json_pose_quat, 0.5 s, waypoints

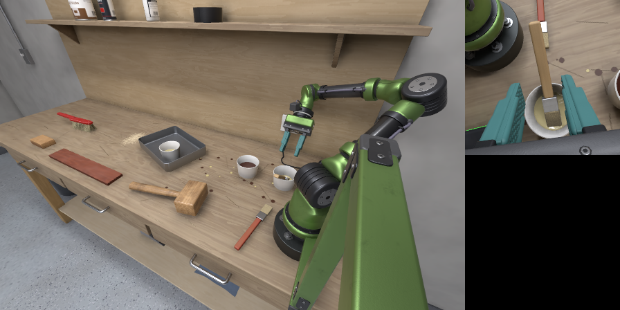R 110 -195 169, 6 64 -77, 100 -9 0, 42. Camera 20 422 564, 38 -73 -57, -89 -46 0
{"arm": {"position": [0.110, -0.195, 0.169], "rotation": [0.230, -0.692, -0.636, -0.253], "gripper": 0.042}}

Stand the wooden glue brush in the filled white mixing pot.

{"done": true}
